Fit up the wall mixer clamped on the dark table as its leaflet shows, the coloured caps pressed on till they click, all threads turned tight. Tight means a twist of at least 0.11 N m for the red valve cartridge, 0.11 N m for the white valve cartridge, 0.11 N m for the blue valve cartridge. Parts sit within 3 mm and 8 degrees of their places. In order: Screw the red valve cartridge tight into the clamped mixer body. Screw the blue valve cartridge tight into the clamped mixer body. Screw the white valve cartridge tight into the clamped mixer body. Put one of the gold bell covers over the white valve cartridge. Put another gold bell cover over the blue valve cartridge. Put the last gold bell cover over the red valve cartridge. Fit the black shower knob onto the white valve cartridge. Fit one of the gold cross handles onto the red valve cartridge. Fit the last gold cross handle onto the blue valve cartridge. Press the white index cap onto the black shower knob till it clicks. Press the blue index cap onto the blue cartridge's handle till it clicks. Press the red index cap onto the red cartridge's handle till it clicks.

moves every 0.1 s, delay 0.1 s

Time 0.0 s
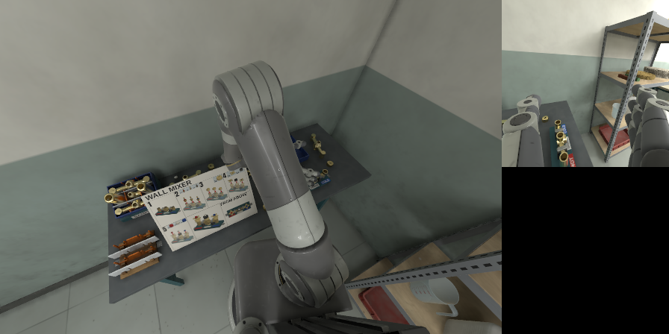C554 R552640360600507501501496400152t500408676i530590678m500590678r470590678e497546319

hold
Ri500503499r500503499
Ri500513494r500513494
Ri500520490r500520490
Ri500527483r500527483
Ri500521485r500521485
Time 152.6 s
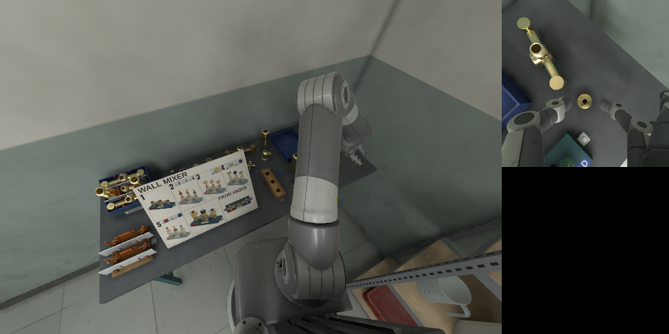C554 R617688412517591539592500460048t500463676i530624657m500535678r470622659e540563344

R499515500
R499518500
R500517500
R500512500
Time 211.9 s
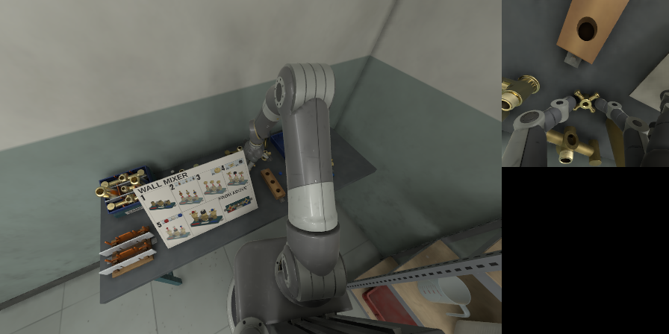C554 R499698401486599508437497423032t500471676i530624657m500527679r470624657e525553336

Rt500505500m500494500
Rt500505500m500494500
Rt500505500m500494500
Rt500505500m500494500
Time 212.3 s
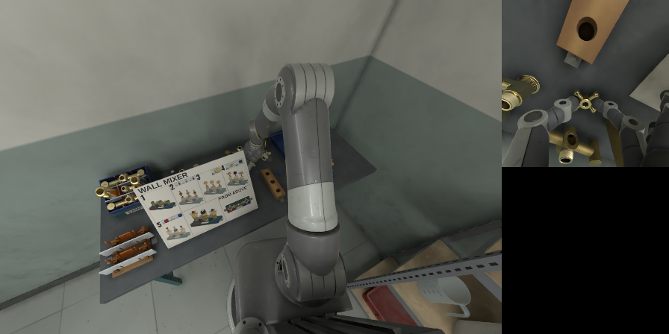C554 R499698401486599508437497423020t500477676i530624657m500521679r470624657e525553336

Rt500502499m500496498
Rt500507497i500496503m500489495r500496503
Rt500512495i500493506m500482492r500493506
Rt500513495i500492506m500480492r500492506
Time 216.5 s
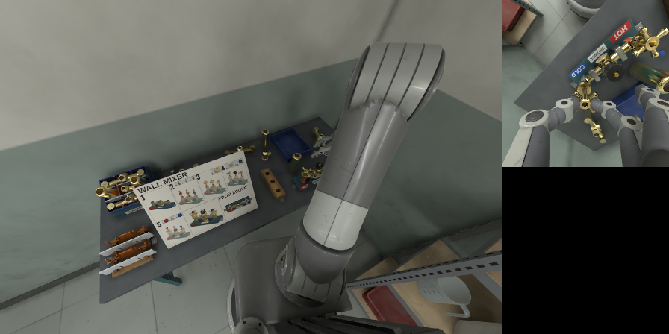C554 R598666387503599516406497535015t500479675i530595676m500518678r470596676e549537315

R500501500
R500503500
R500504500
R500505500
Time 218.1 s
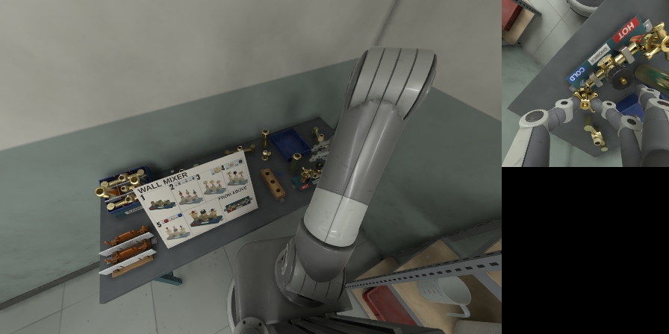C554 R598674388503599516406497534015t500479675i530595676m500518678r470596676e552540318

R500504499
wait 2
R500502499t500510497m500485495r500499500
R500501499t500503499m500495498
Rt500499500m500501500r500501500
R500501500t500498500m500502500r500501500
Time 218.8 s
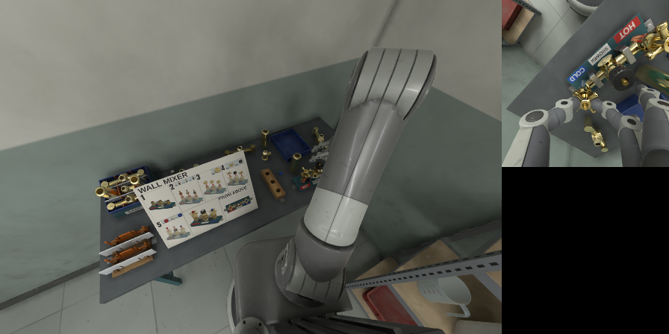C554 R598675388503599516406497534017t500479675i530595676m500519678r470595676e552540319

Rt500497500m500502500
Rt500496500m500503500
Rt500494500i500514492m500505500r500514492
Rt500497500i500517491r500519489
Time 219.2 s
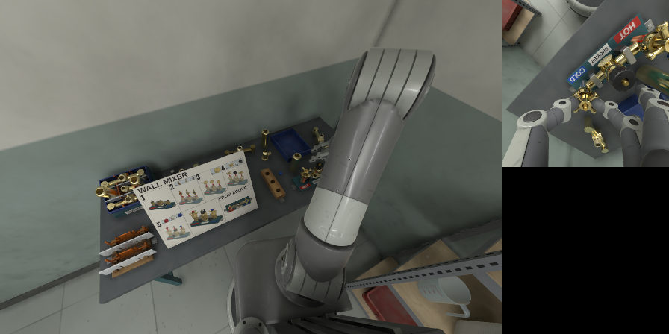C554 R598675388503599516406497534024t500475675i530595676m500522678r470596676e552540319

R500498500t500498500i500517490r500519488
R500493500i500516489m500501500r500514490
R499485500t500495500i500512491m500504500r500511492
R498472501500504500500t500487500i500509493m500512500
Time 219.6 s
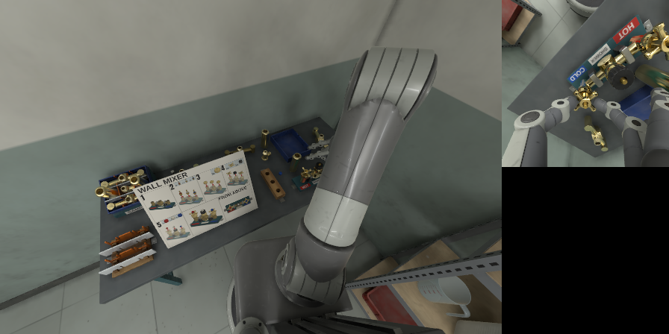C554 R598673388503599516406497535030t500473675i530618663m500526678r470619662e552540318

R495461503501508501500t500479500m500520500r500504497
R488456509502512501500t500475500i500502498m500525500
R479459515503515501500t500472500i500503498m500527500e476488486
R469470524503517501500t500473500i500503497m500526500
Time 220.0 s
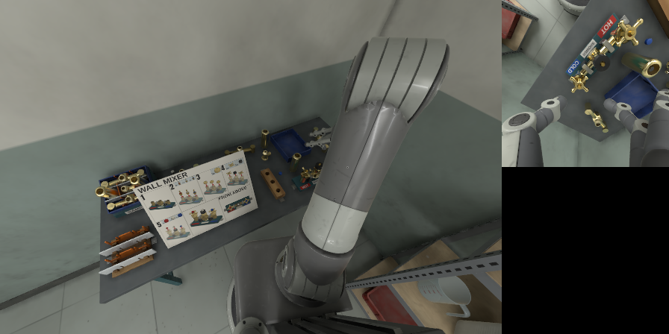C554 R594656391504598518412495548075t500451676i530622659m500549679r470624657e546534311

R462482529504517502500i500502498
R461494530505517502500m500509499
R462500529506517503500r500501499
R462503529506517504500
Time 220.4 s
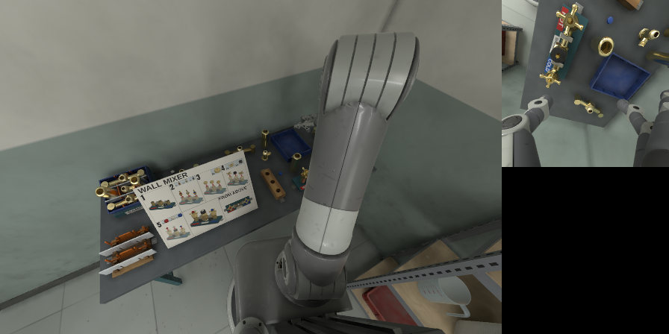C554 R579650403507597523428489569117t500429676i530625657m500570678r470624658e536533310

R463504528506517505500
R465504526506516506500
R466504525506516506500
R466504524506516507500
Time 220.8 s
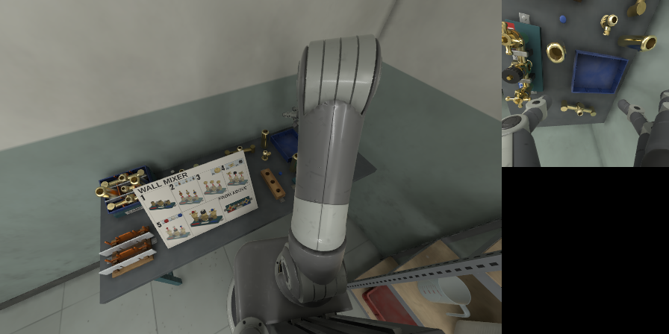C554 R563651416506595530449477583119t500428676i530625657m500570678r470624658e529535315

R466505523506515507500
R466503520505515508500
R465503517505515508500
R464504513505515509500
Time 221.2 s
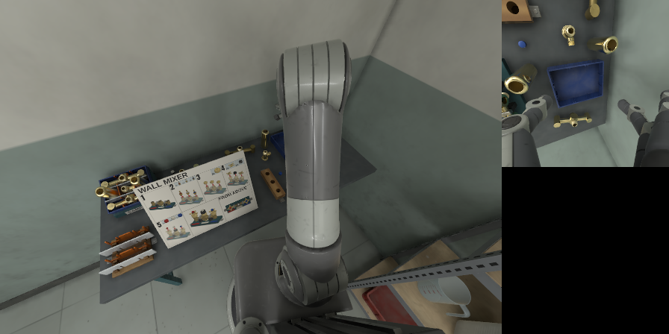C554 R548653426504593536474466591119t500428676i530625657m500570678r470624658e522538319

R462505508504515510500e481504500
R462504503503515510500e480503497
R462504500502515509500e483501495
R464504496502515510500e485499493
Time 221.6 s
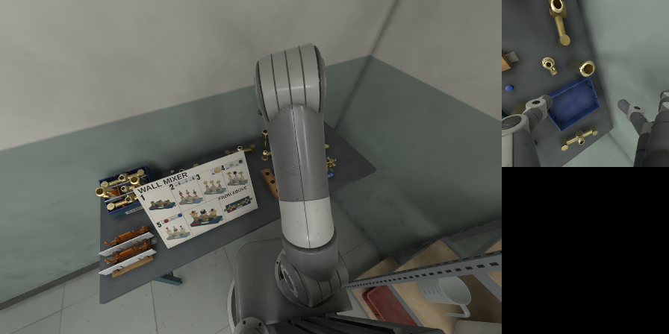C554 R531655429500591540502460591119t500428676i530625657m500570678r470624658e514540319

R464505492501515510500e485498491
R464504489500515510500e486498490
R465504487500515510500e486498489
R466503486499514510500e486498488
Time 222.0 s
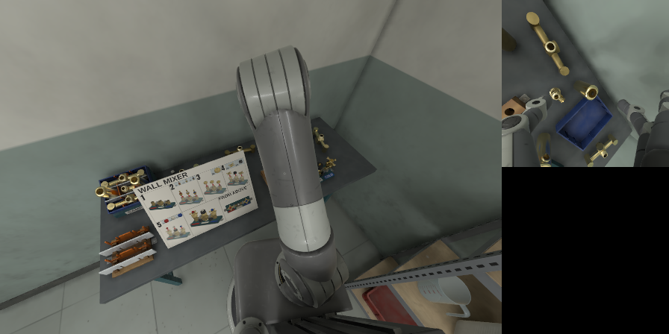C554 R514657426496591542530461587119t500428676i530625657m500570678r470624658e507540316

R466504485498514511500
R465504485498515510500
R466504486497515510500
R465504486496515510500
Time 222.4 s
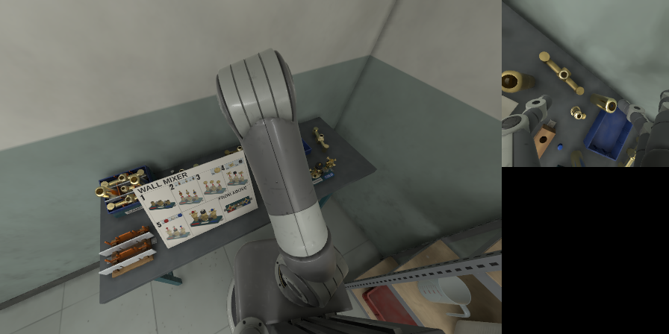C554 R499658419491590542555469578119t500428676i530625657m500570678r470624658e500539310

R466504486496515509500
R466504485495515508500
R465504485494515508500
R464504486494515508500
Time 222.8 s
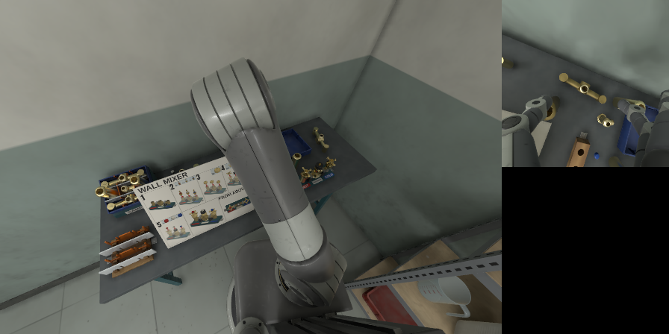C554 R483660413488592538575483564119t500428676i530625657m500570678r470624658e492540306

R465504486494515507500
R464504485494515506500e474511488
R463504485493516506500
R463504485492516505500
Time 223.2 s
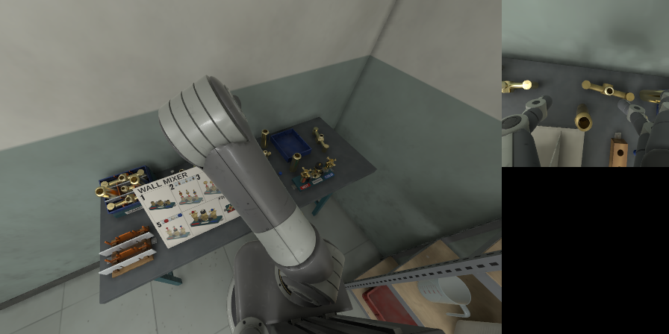C554 R467662407487594532590497545119t500428676i530625657m500570678r470624658e482544301

R464504486492516504500
R463504485492516503500
R462504485492515503500
R461505485492515502500
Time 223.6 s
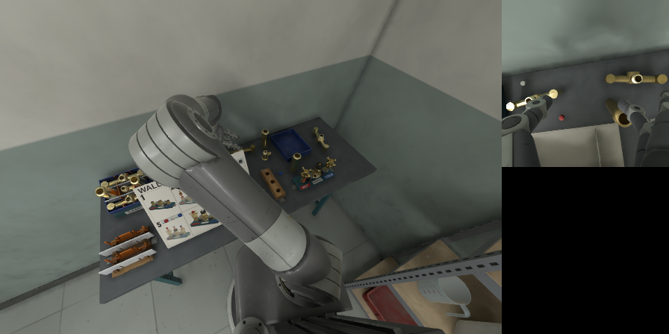C554 R451664400488596524598507520119t500428676i530625657m500570678r470624658e471550297

R462505485492516501500
R460505484492516500500
R459504484492516499500
R459505484492516498500
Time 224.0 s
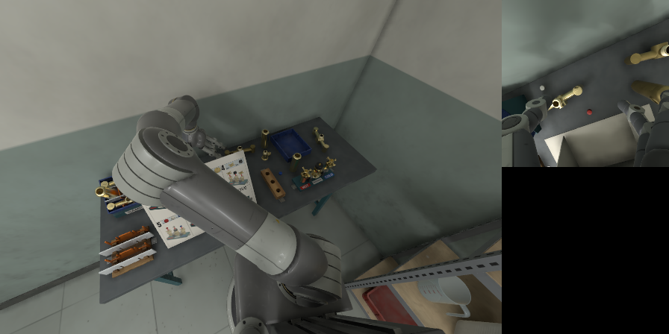C554 R433666393492599515599509494119t500428676i530625657m500570678r470624658e461560294

R457507483492516497500
R457512483492516496500
R458517484493516496500
R464526486494515496500
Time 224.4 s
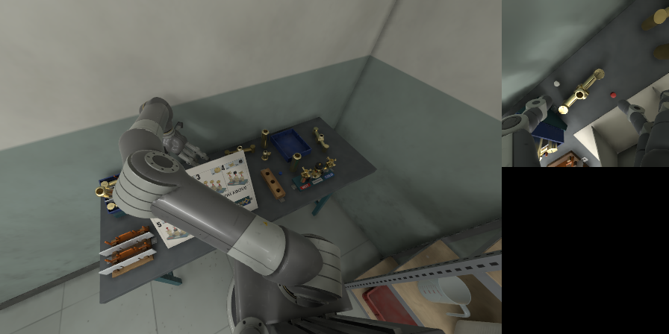C554 R414670386500600504595501468119t500428676i530625657m500570678r470624658e452573295

R471532488495514496500
R482532493497511497500e489536509
R492527498498507498500
R498519500
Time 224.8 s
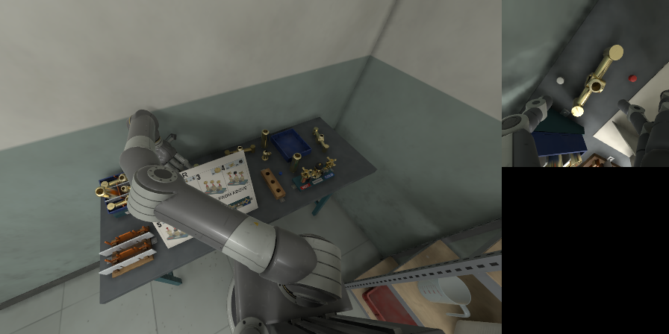C554 R403683381507600497587492451119t500428676i530625657m500570678r470624658e446590299

R500512500500501501500
R500506500
hold
hold
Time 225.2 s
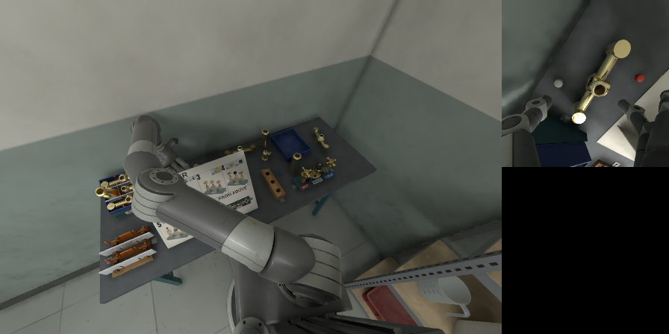C554 R403688381507600496586492449119t500428676i530625657m500570678r470624658e445595300

hold
hold
R500502500
R501506500
R501510501
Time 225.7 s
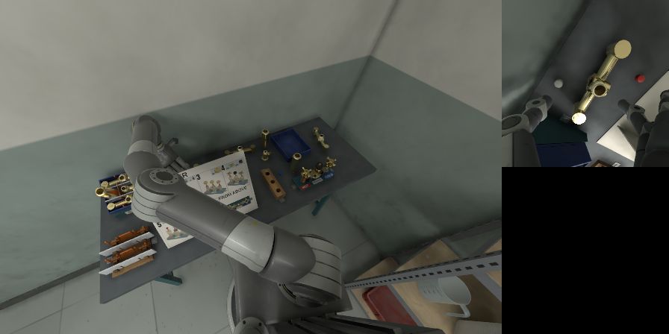C554 R403688381506600496586492449119t500428676i530625657m500570678r470624658e445595300

R501514501
R501516501
R500515500
R500510500500500500500
